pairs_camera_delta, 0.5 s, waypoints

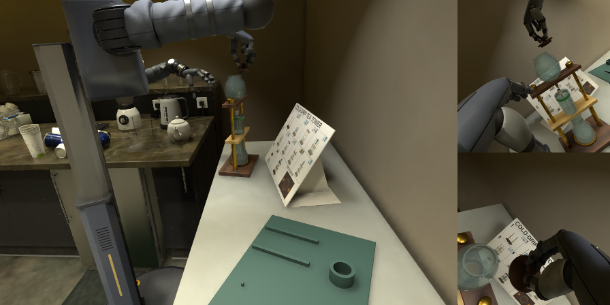R 55 -332 1022, 9 93 35, 94 -19 27, 10, tips 15 33 124, 23 59 125, 6 57 125, -10 42 56, -22 42 51. L -125 -297 1279, 45 89 -7, -71 40 58, 96, tips 15 12 123, 21 -106 124, 4 -106 125, -13 -107 122, -28 -104 102. Camera 1383, -7 -93 -37

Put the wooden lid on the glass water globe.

R: position x=-34 y=-17 z=+66 rotation rx=-0.3 ry=-3.8 rz=-1.9 grip=-10 thumb thumb_x=+2 thumb_y=+18 thumb_z=-7 index index_x=-2 index_y=-12 index_z=-4 middle middle_x=+0 middle_y=-9 middle_z=-5 ring ring_x=+0 ring_y=+0 ring_z=+0 little little_x=+1 little_y=-1 little_z=+1 | L: position x=+0 y=+0 z=+0
